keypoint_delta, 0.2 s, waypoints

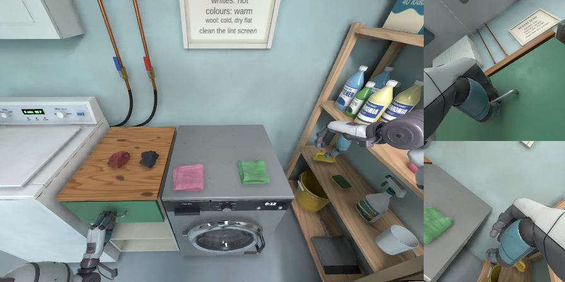R 440 437 469, -3 99 16, -18 -17 97, 27, tips 21 34 153, 30 82 154, 6 82 154. L -470 774 368, 0 25 97, 0 97 -25, 0, tips 22 -46 152, 29 -61 152, 7 -59 153. Base. Head 0 40. Camera 1517, 0 65 76, 100 0 0

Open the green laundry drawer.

R501499497499500506500501497t500500500i500500500m500500500 L501496473500506497500506498t503477491i500510495m500504498 B500500500
